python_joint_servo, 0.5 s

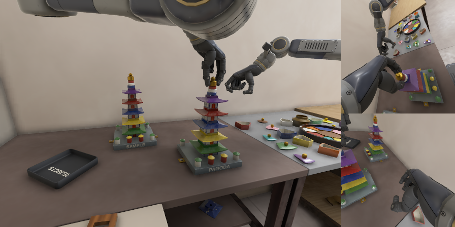R joints 64 81 -87 101 99 -57 4, 465 -153 211, -20 28 -94, 81 58 0, 24, tips 16 20 106, 17 74 107, 6 44 74, -10 41 66, -22 39 59. L joints 47 99 -78 121 99 -59 8, 357 38 281, 1 0 -100, -37 93 0, 25, tips 15 -27 124, 24 -67 126, 7 -67 125, -10 -40 66, -22 -39 60. Torso joints 561. Camera -125 319 334, 92 -27 -29, -28 -96 1
right.servo_j([1.110, 1.409, -1.512, 1.771, 1.729, -0.997, 0.067])
right.gripper.move(0.024)
right.move_thumb(0.016, 0.020, 0.106)
right.move_index(0.017, 0.074, 0.107)
right.move_middle(0.006, 0.044, 0.074)
right.move_ring(-0.010, 0.041, 0.066)
right.move_little(-0.022, 0.039, 0.059)
left.servo_j([0.828, 1.730, -1.363, 2.108, 1.725, -1.024, 0.132])
left.gripper.move(0.025)
left.move_thumb(0.015, -0.027, 0.124)
left.move_index(0.024, -0.067, 0.126)
left.move_middle(0.007, -0.067, 0.125)
left.move_ring(-0.010, -0.040, 0.066)
left.move_little(-0.022, -0.039, 0.060)
torso.move(0.561)

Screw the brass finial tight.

right.servo_j([1.109, 1.411, -1.511, 1.771, 1.729, -0.998, 0.068])
right.move_thumb(0.016, 0.019, 0.107)
right.move_index(0.016, 0.074, 0.107)
right.move_ring(-0.010, 0.040, 0.065)
right.move_little(-0.021, 0.039, 0.059)
left.servo_j([0.813, 1.763, -1.354, 2.182, 1.551, -1.048, 0.503])
left.gripper.move(0.006)
left.move_thumb(0.015, -0.030, 0.124)
left.move_index(0.024, -0.061, 0.125)
left.move_middle(0.006, -0.060, 0.126)
left.move_ring(-0.010, -0.041, 0.066)
left.move_little(-0.021, -0.039, 0.060)
